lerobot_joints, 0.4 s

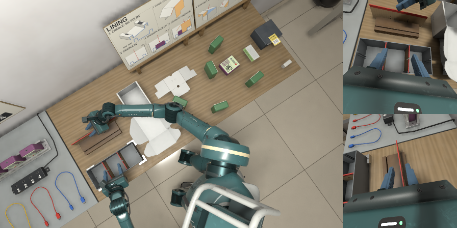R joints 49 25 -33 61 -111 57 -39, 682 -178 102, 53 54 -65, 71 -71 -1, 29. L joints 44 22 -52 105 -137 67 10, 512 -21 143, 46 -55 -70, -77 -64 0, 64. Torso joints 414. Base. Camera 255 -190 1267, 3 -14 -99, -98 -21 0
{"right_j1.pos": 49.0, "right_j2.pos": 24.5, "right_j3.pos": -33.0, "right_j4.pos": 60.7, "right_j5.pos": -110.9, "right_j6.pos": 56.6, "right_j7.pos": -38.5, "right_grip.pos": 27, "left_j1.pos": 44.0, "left_j2.pos": 22.1, "left_j3.pos": -52.1, "left_j4.pos": 104.9, "left_j5.pos": -137.2, "left_j6.pos": 67.1, "left_j7.pos": 10.0, "left_grip.pos": 58, "t1.pos": 413.9, "forward.pos": 0.0, "left.pos": 0.0, "turn_left.pos": 0.0}

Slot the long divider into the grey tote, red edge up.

{"right_j1.pos": 48.6, "right_j2.pos": 21.7, "right_j3.pos": -33.4, "right_j4.pos": 53.8, "right_j5.pos": -109.5, "right_j6.pos": 52.9, "right_j7.pos": -44.3, "right_grip.pos": 27, "left_j1.pos": 44.0, "left_j2.pos": 22.1, "left_j3.pos": -52.1, "left_j4.pos": 104.9, "left_j5.pos": -137.2, "left_j6.pos": 67.0, "left_j7.pos": 10.0, "left_grip.pos": 58, "t1.pos": 413.9, "forward.pos": 0.2, "left.pos": 0.1, "turn_left.pos": 0.0}
